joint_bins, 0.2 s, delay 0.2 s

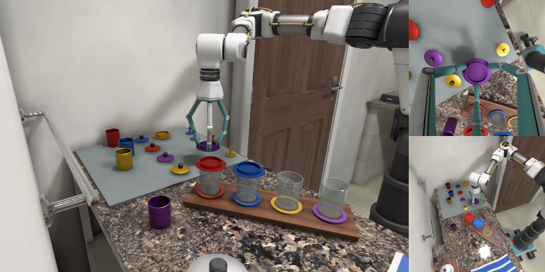R joints 106 77 -118 120 86 -78 -74, 459 -419 986, 0 -1 -100, -45 89 -1, 62, tips 0 -36 199, 33 19 199, -33 19 199. Torso joints 452. Base. Camera 929 217 1310, -55 -76 -35, -81 58 1

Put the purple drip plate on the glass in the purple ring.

131 113 130 141 132 127 163 69 128 128 128 128 128 128 128 128 128 128 128 128 128
